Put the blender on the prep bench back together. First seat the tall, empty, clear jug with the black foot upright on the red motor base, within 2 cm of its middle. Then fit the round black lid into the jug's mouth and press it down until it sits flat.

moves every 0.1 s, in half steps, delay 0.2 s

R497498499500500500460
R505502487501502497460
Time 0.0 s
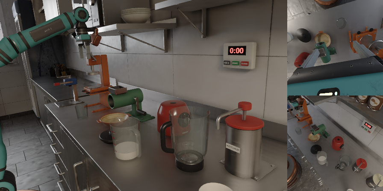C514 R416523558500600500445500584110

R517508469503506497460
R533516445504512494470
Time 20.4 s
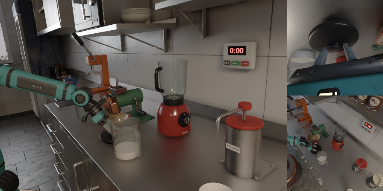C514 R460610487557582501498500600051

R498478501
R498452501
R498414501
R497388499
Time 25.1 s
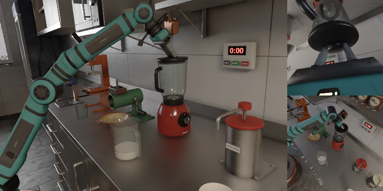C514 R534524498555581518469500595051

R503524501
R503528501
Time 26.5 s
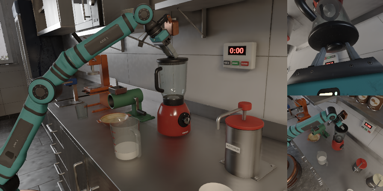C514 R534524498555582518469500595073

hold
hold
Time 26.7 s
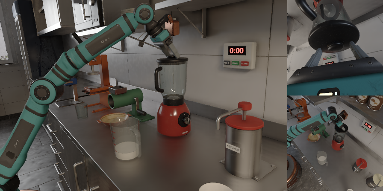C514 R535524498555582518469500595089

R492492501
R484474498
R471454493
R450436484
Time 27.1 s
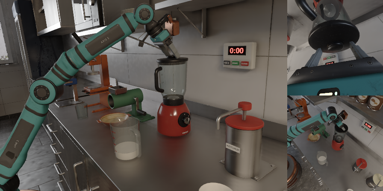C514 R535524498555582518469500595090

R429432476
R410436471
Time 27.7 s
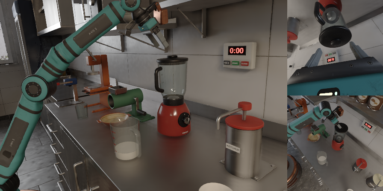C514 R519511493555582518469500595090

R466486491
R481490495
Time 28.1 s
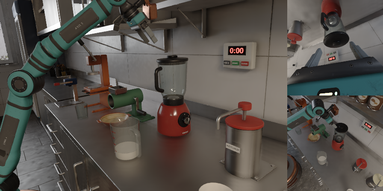C514 R509506490555582518469500595090

hold
hold
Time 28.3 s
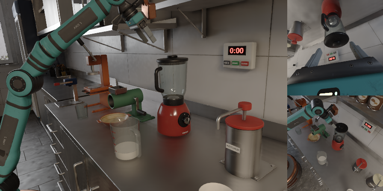C514 R508506489554582518469500595090

hold
hold
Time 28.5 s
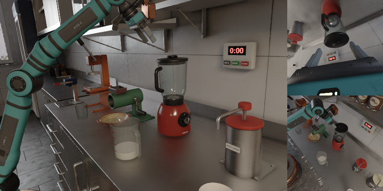C514 R508506489554582518469500595090

hold
hold
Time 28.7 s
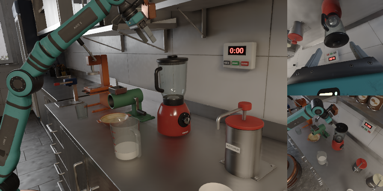C514 R508506489554582518469500595090

hold
hold
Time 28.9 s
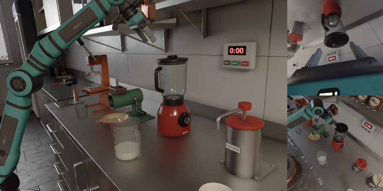C514 R508506489554582518469500595090

hold
hold
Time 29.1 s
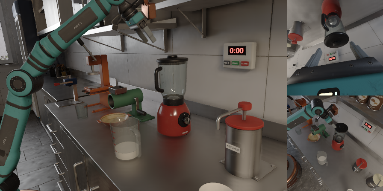C514 R508506489554582518469500595090

done
